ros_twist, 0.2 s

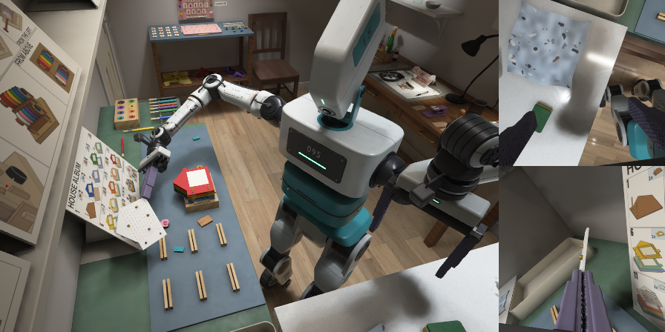R 534 -342 185, 67 72 -19, 42 -58 -70, 3. L 287 334 403, 0 0 -100, 0 -100 0, 128. Base. Camera 767 374 912, -53 -54 -65, -73 68 3

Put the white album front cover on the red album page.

right_twist: {linear: {x: 0.009, y: -0.080, z: 0.001}, angular: {x: 0.55, y: 0.20, z: -0.43}}
right_gripper: {position: 0.000}
left_twist: {linear: {x: 0.000, y: 0.000, z: 0.000}, angular: {x: 0.00, y: 0.00, z: 0.00}}
left_gripper: {position: 0.128}
cmd_vel: {linear: {x: 0.000, y: 0.000}, angular: {z: 0.00}}
